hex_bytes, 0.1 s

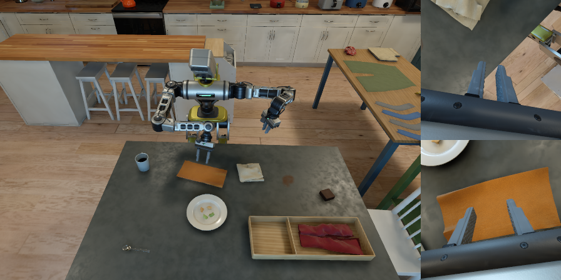R -58 1096 1007, -17 84 -52, -95 0 32, 50. L 317 947 1110, -15 98 14, -46 -19 87, 18. Base. Camera 1210, -1 68 73, 100 1 0

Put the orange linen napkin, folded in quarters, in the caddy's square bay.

7F67FE80E7FE7FE80997D800800800800800800D6E800800800
